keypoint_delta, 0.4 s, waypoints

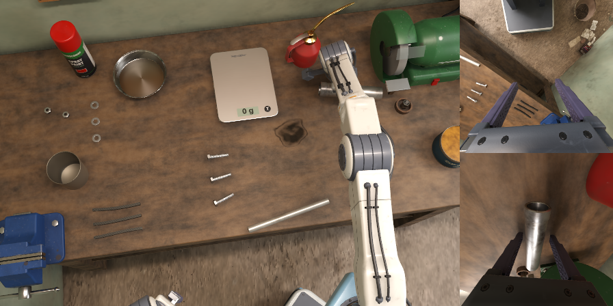R 326 1189 561, 32 94 10, 9 -14 99, 57. L -128 975 -37, 0 100 0, -60 0 -80, 80. Camera 1210, 0 95 30, 100 0 0

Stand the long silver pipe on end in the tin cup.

R500500500503495539496506460 L500500500
